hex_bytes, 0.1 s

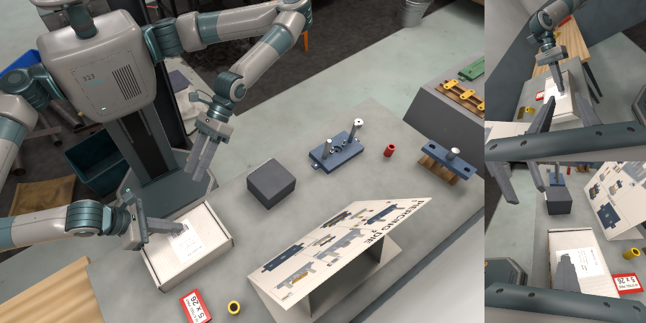R -230 815 338, 62 76 21, 33 -1 -94, 0. L -176 714 461, -44 61 -66, -54 40 74, 50. Base. Camera 905, -4 82 57, 100 5 0

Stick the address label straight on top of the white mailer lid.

8288067B5800800800FFF8008008008008008009B8800800800
